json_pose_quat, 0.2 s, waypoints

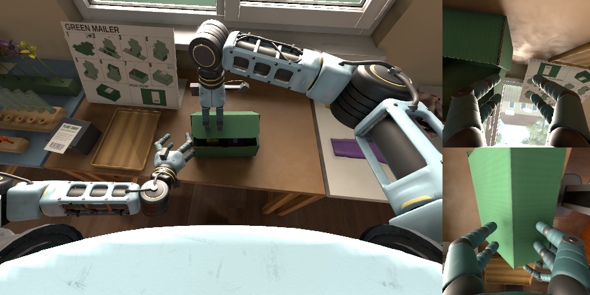R 457 25 972, -1 0 -100, -100 -1 1, 61, tips 19 -38 131, 19 39 131, -19 38 131, -19 -38 131. L 412 141 898, 92 -7 -38, 2 99 -14, 50, tips 18 33 131, 19 -33 131, -19 -33 131, -19 33 131. Base. Head 0 62. Camera 116 1 1411, 47 0 -88, 0 -100 0
{"right": {"position": [0.457, 0.025, 0.972], "rotation": [0.002, 0.712, -0.703, -0.003], "gripper": 0.061, "thumb": [0.019, -0.038, 0.131], "index": [0.019, 0.039, 0.131], "middle": [-0.019, 0.038, 0.131], "ring": [-0.019, -0.038, 0.131]}, "left": {"position": [0.412, 0.141, 0.898], "rotation": [0.554, -0.032, 0.829, -0.066], "gripper": 0.050, "thumb": [0.018, 0.033, 0.131], "index": [0.019, -0.033, 0.131], "middle": [-0.019, -0.033, 0.131], "ring": [-0.019, 0.033, 0.131]}, "base": [0.000, 0.000, 0.000], "head": [0.002, 1.082]}

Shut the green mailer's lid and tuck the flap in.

{"right": {"position": [0.458, 0.024, 0.971], "rotation": [0.000, 0.712, -0.703, -0.001], "gripper": 0.057, "index": [0.019, 0.036, 0.131], "middle": [-0.019, 0.035, 0.131], "ring": [-0.019, -0.039, 0.131]}, "left": {"position": [0.417, 0.151, 0.895], "rotation": [0.465, -0.034, 0.879, -0.103], "gripper": 0.051, "thumb": [0.018, 0.034, 0.131], "index": [0.019, -0.034, 0.131], "ring": [-0.019, 0.034, 0.131]}, "head": [0.000, 1.081]}
